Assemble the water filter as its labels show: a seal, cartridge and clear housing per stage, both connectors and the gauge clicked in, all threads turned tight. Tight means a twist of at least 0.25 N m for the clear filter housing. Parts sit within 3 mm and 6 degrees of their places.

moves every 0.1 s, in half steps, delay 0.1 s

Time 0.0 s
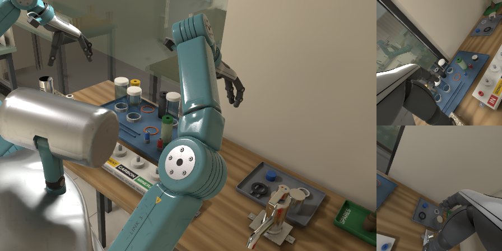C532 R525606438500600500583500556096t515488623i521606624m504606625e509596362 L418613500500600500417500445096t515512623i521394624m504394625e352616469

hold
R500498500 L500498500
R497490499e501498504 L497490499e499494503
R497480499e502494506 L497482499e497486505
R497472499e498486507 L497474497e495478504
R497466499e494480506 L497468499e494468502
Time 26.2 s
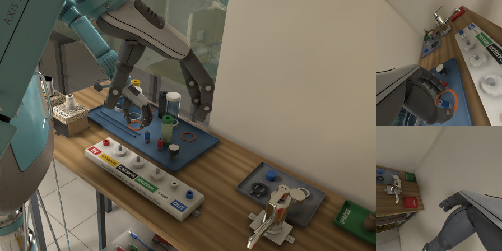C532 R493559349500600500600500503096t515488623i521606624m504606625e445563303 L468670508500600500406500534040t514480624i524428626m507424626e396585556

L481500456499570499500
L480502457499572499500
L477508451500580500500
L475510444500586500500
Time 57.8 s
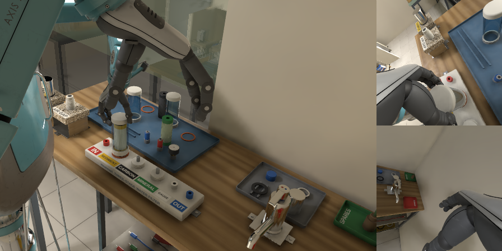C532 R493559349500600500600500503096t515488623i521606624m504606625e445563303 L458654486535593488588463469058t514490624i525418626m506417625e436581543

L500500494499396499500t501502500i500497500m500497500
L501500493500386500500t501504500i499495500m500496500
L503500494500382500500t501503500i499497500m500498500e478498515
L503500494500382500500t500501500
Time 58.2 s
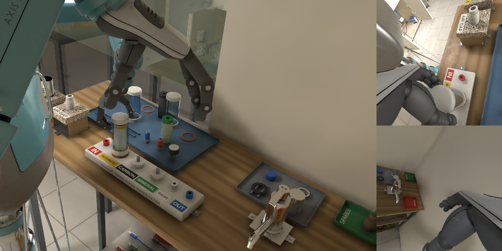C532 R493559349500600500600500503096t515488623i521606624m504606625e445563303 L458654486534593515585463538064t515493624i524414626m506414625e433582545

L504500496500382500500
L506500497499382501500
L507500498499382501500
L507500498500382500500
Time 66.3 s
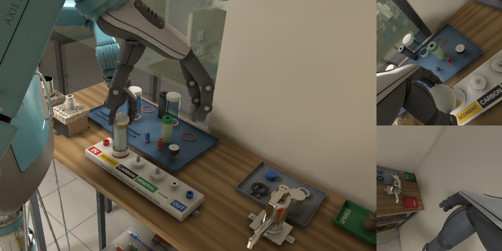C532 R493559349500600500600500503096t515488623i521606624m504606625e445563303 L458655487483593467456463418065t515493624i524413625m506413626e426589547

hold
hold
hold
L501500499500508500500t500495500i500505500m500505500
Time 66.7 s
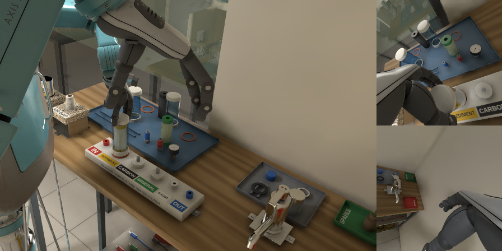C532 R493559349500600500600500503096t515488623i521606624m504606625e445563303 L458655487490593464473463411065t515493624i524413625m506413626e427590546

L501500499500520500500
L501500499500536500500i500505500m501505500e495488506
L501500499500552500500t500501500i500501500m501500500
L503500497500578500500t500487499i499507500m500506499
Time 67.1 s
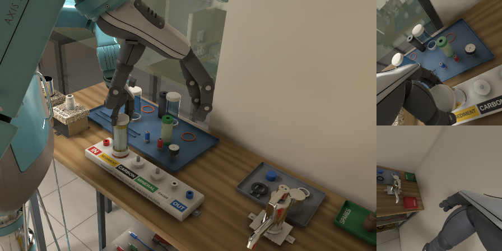C532 R493559349500600500600500503096t515488623i521606624m504606625e445563303 L458655487485593466461463416058t516490625i524417625m506417626e426590547

L504500496500602500500t501473496i499513499m500513497
L504500493500616500500t502463491i498519497m499518495
L504500493500618500500e479480514
L501500493499618501500t503464491i499521497m500520495e484476512
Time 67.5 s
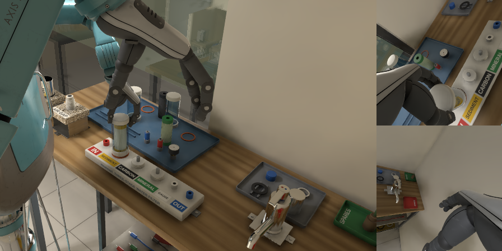C532 R493559349500600500600500503096t515488623i521606624m504606625e445563303 L458655487467593484417463458054t515487624i524418625m506418625e422587549

L500500492499618501500i499521497
L498500493499618501500t502468492i499519497m500518495
L495500493500618503500t502474495i499515498m500514497
L495500493501618501500t502482497i499511499m500511498
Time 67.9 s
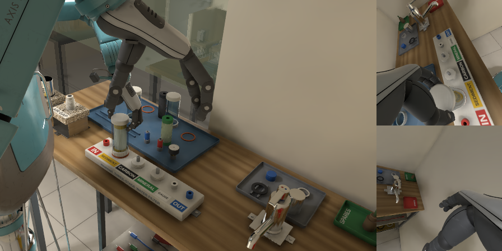C532 R493559349500600500600500503096t515488623i521606624m504606625e445563303 L458655486467593513413464535053t515486624i524418625m506418625e419583551

L494500495501618501500t502487498i499509499m500509498
L493500496501618501500t502490499i499507500m500507499
L491500498501618501500t502489499i500508500e531492487
L490500499501618501500t502482498i500511499m500510498
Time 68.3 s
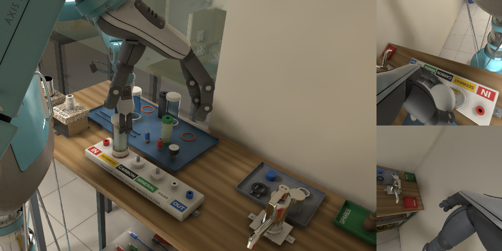C532 R493559349500600500600500503096t515488623i521606624m504606625e445563303 L458655486488593534468464588055t515487624i524418625m506418625e422583550

L490500502503618500500t502472495i499516498m500515497
L492500503503618500500t503464491i499520497m500518495
L492500506503618500500t503465491i499519497
L492500506503618500500t503467493m500517496e532494483
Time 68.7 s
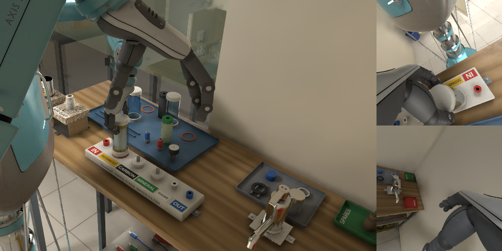C532 R493559349500600500600500503096t515488623i521606624m504606625e445563303 L458655486518593531544464582054t515487624i524419625m506419625e428582547

L493500507504618498500t503470494i498516498m500516496
L495500509503618497500t503475495i499513498m500513497
L498500509503618497500t503481497i499510499m500510498
L499500510503618497500t502486499i499508500m500507499
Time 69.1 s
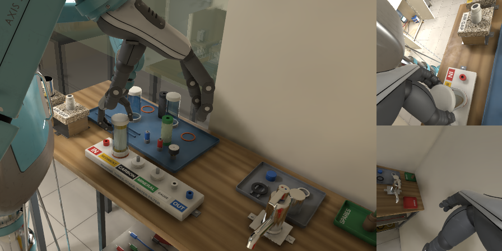C532 R493559349500600500600500503096t515488623i521606624m504606625e445563303 L458656486535593507591464521054t515488624i524419625m506419625e434581544

L500500508501612496500t502488499i499506500m500506499e512490492
L502500507501572496500t501488499
Lt501482498i500509499m500507499
Lt501472495i499514498m500512497
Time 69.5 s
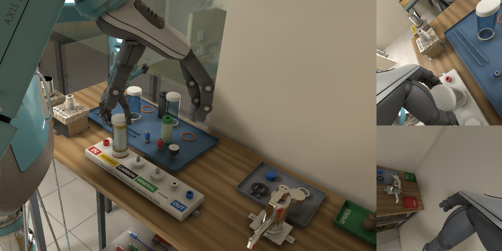C532 R493559349500600500600500503096t515488623i521606624m504606625e445563303 L458656486532593481582463456055t516489624i523419626m506420625e436580542

L501498501500500497500t502464492i499518497m500516496
Lt502465492
L501498501500494497500t501482498i500508499m500508498
L500498500500482497500t500501500i500499500m500501500
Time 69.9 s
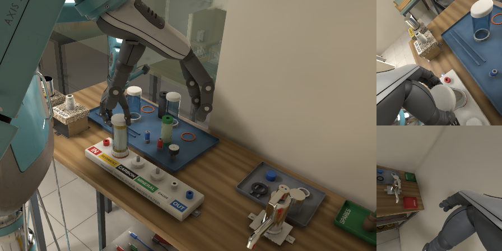C532 R493559349500600500600500503096t515488623i521606624m504606625e445563303 L458656486531593481581464453054t515488624i524419625m505420625e437580542

L500498500500462497500t501502500m500499500
L499500499497438497500t501502500i500499500m500499500
L500500497497414497500t501502500i500498500m500498500
L500500494499396499500t501502500i500497500m500498500
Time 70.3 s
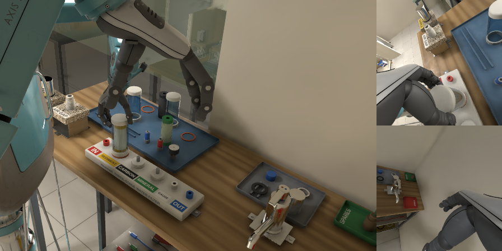C532 R493559349500600500600500503096t515488623i521606624m504606625e445563303 L458656487536593490590463476058t515491624i524418625m505418626e436581543

L501500493500386500500t501504500i500496500m500496500e483502509
L502500491500384500500t500503500
L503500494499382501500
L504500496499382501500t500499500
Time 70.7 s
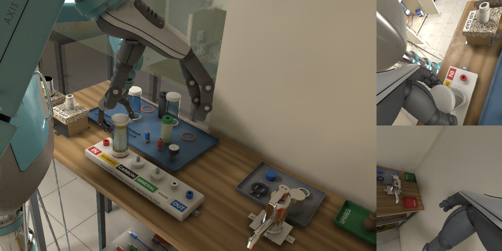C532 R493559349500600500600500503096t515488623i521606624m504606625e445563303 L458655486533593519580462546065t516494624i524414625m505414625e432582545

L506500497500382500500m501500500
L507500498500382500500e472496515
L506500500500382500500
L506500500499382499500
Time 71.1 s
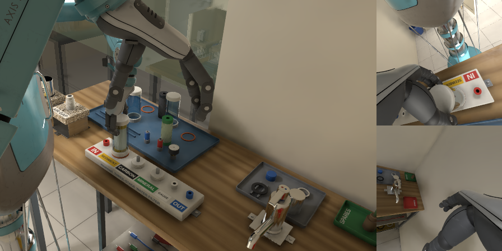C532 R493559349500600500600500503096t515488623i521606624m504606625e445563303 L458656486507593537518463591065t516494624i524413625m506414625e426582548

L504500501497382500500
L504500504499382501500
L504500504499382501500
L504500504500382500500e493504502
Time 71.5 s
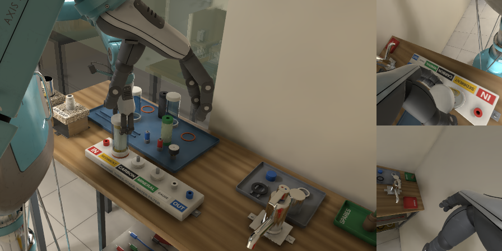C532 R493559349500600500600500503096t515488623i521606624m504606625e445563303 L458656486477593529443463574065t516493624i524413625m506413625e421583551

L503500506500382500500
L502500507500380500500
L500500506500380500500
L499500504500382500500e519512491
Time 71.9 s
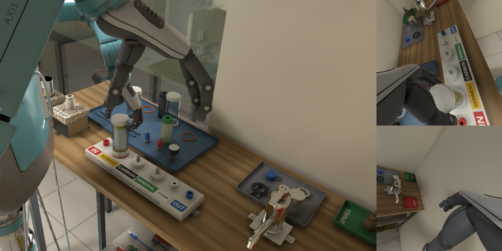C532 R493559349500600500600500503096t515488623i521606624m504606625e445563303 L458656487463593502407463506065t516493624i524413625m506414625e420585551

L499500504500382500500
L497500506500382500500
L494500503500382500500
L494500503500382500500e526518483
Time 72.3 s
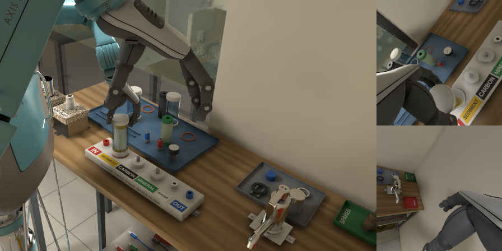C532 R493559349500600500600500503096t515488623i521606624m504606625e445563303 L458655487474593473435463434065t516493624i524413625m506414625e424588548

L496500502500406500500
L499500501500452500500
L499502499500486500500
hold
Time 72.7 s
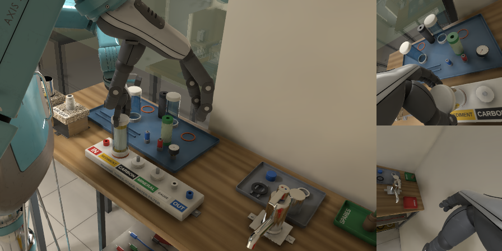C532 R493559349500600500600500503096t515488623i521606624m504606625e445563303 L458655487495593463487463408065t516493624i524413625m506414625e428591546

L500500500
L501500501500502500500t499497500i500503500m500503500
L501500501500510500500t499495500i500505500m500505500
L500500500500520500500i500505500m500505500
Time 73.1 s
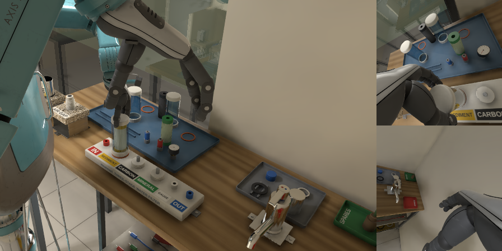C532 R493559349500600500600500503096t515488623i521606624m504606625e445563303 L458656487495593463486463408063t515492624i524415625m506415625e428591546

L501500499500534500500t500496500i500505500m500505500
L504500498500552500500t500494500i500503500m500503499
L506498497500580500500t501480498i499510500m500509498
L505498494499606499500t502466493i498516498m500515496e478480515
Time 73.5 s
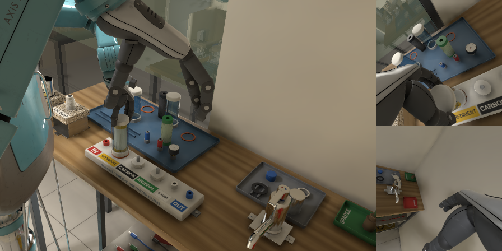C532 R493559349500600500600500503096t515488623i521606624m504606625e445563303 L458656487484593467460463416057t515489625i524418625m506418625e426590547

L505500494499618499500t503464491i498518497m500518495e475474518
L504500493500622500500t503464491i498521497m500520495
L501500493500622500500
L501500493499622501500t502467492i499519497m500519495
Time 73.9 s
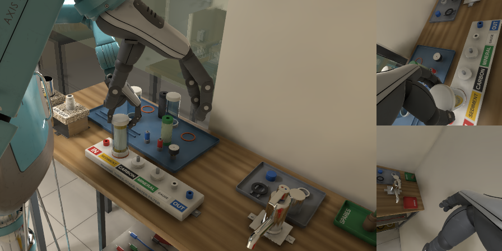C532 R493559349500600500600500503096t515488623i521606624m504606625e445563303 L458656487465593490410464475053t515486624i524418625m506418625e422586550

L498500493500622503500t502473495i499516498m500515497
L497500492500622503500t501480497i499512499m500512498
L495500493500622503500t501486498i499509499m500509499e510486498
L494500495501622501500t501490499i499507499m500507499e517484496
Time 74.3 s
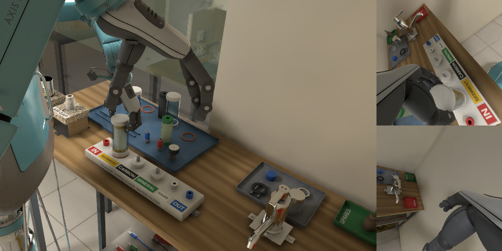C532 R493559349500600500600500503096t515488623i521606624m504606625e445563303 L458656486468593517418464544054t515487625i524418626m506418625e420584551

L493500496501622501500t501491499
L491500498501622501500t501486498i499510499m500510498
L490500499501622501500t502476496i499514499m500514497
L490500502501622501500t503466492i498519497m500519495
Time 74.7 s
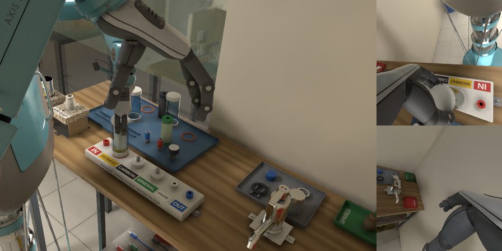C532 R493559349500600500600500503096t515488623i521606624m504606625e445563303 L458656486497593536491464593054t515487624i524418625m506418625e423582550

L492500503503622500500t503465491i498520497m500519495
L490500505503622500500t502466492i499519497e535494483
L490500507503624500500t496469493i500518497m501516496
L500500500500486500500t489473494i501515498m502512497
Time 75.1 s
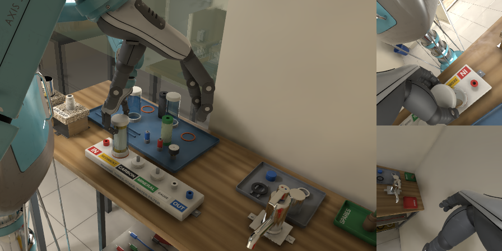C532 R493559349500600500600500503096t515488623i521606624m504606625e445563303 L458656486526593525564464568051t526486624i523419625m503421625e429582547

Lt483474494i500515498m503513497
Li499512498m501513497
Lt496472495i498510499
hold
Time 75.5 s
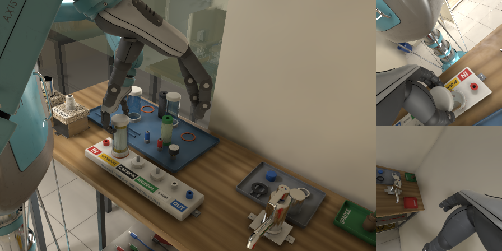C532 R492559349500600499600500503096t515488623i521606624m504606625e445563304 L457656487520594528552466578052t515487624i525423625m506419625e428582548

Lt498477496i498508499m500511498
L510498495t499491499i499503500m500504500
Lt500500499i500499500m500499500
L508496494t499501500i500499500m500499500
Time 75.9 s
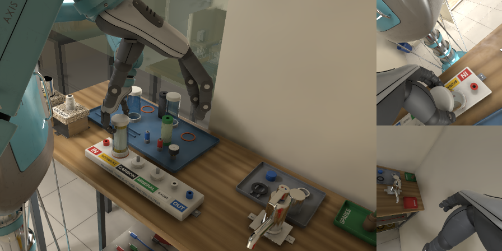C532 R492559349500600499600500503096t515488623i521606624m504606625e445563304 L457656486520594528552465578053t516488624i525422625m507419625e428582547

L507494495t498501500i500498500m500498500
L506478497t498501500i500498500m500498500
L504456498t499504500i499495500m500495500
L501438499i499494500
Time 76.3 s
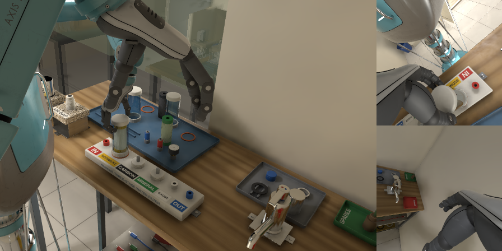C532 R493559349500600500600500503096t515488623i521606624m504606625e445563303 L458653486521593528552464578059t515491624i526418625m507417625e429581547

L501430501500498500500t500502500i498495499m500498500
L512438508499488501500i499498500
L523452516497472503500t500499500
L548472531493448502500
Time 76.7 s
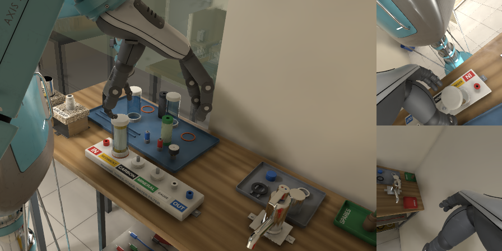C532 R493559349500600500600500503096t515488623i521606624m504606625e445563303 L460640487519594529547465581066t515494624i524413625m507414625e427577549

L569486547490426502500i500501500
L582498556487412502500
L583510560486408501500e478496509
L583520560484408496500
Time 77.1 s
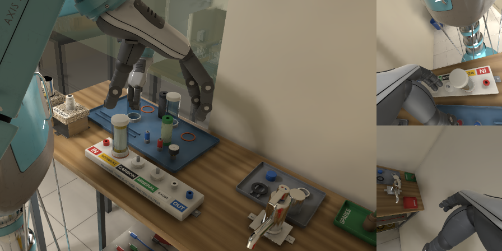C532 R493559349500600500600500503096t515488623i521606624m504606625e445563303 L473637496502596527499473596065t515493624i524414625m507414625e422576551

L583526560486408492500
L583532560487410491500
L582538562488410489500
L579546559491410489500
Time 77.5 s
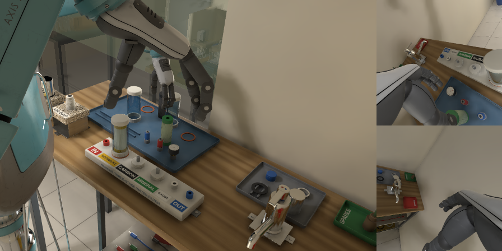C532 R493559349500600500600500503096t515488623i521606624m504606625e445563304 L490643508491599514438483577065t515493624i524414625m507414625e419577552

L576552556492412488500
L572558552494418486500
L569566549495422485500
L563574544497430486500e540530477
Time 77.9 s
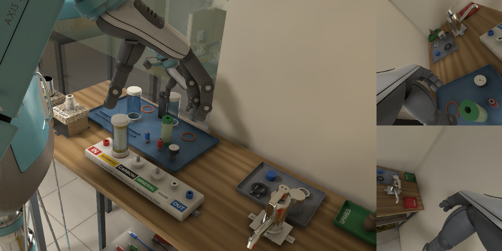C532 R493559349500600500600500503096t515488623i521606624m504606625e445563304 L506654520494600504404493527065t515493624i524414625m507414625e421581551

L557580539498436487500
L544588529501450490500
L531592520501464493500
L517580511501480496500
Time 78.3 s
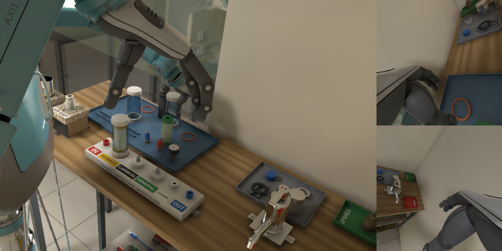C532 R493559349500600500600500503096t515488623i521606624m504606625e445563303 L517671528500600501401500485065t515493624i524414625m507414625e430589545

L509560502
L503534497
hold
L499502499501500499500
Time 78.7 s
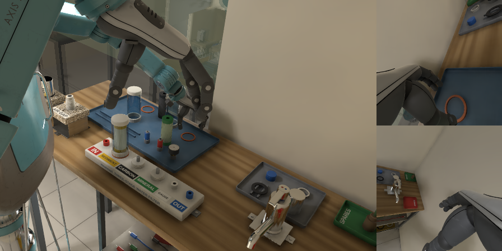C532 R493559349500600500600500503096t515488623i521606624m504606625e445563303 L518681529501600501402501479065t515493624i524414625m507414625e434596540

hold
L500500500
L497504500t500497500i500502500m500501500
L492512500t500486500i499507500m499506500
